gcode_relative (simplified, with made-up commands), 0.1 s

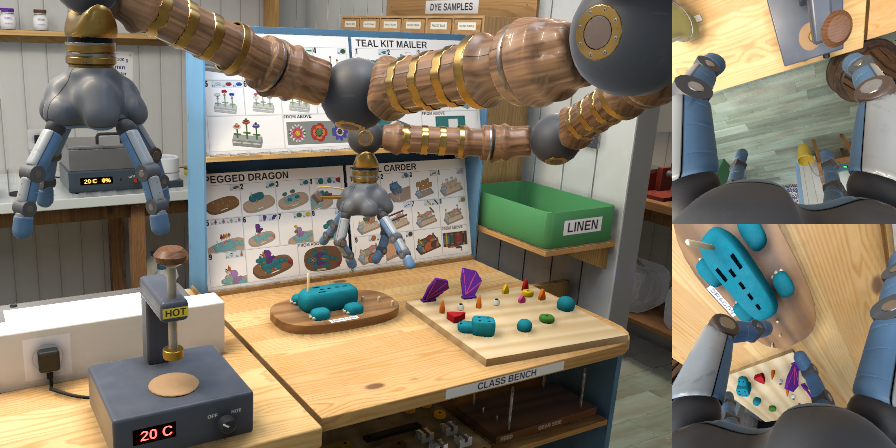R 721 -337 984, -6 3 -100, -29 -96 -1, 53, tips 0 -36 179, 146 0 158, 0 36 179, -145 0 158. L 675 449 1257, 0 0 -100, 0 -100 0, 195, tips 0 110 179, 110 0 179, 0 -110 179, -110 0 179. Base. Camera -66 1055 1490, 51 -82 -26, -84 -54 4

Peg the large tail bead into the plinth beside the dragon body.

T1 G91 G1 X-20.1 Y-12.4 Z0.0 A-0.2 B-0.6 C0.7 S52.4
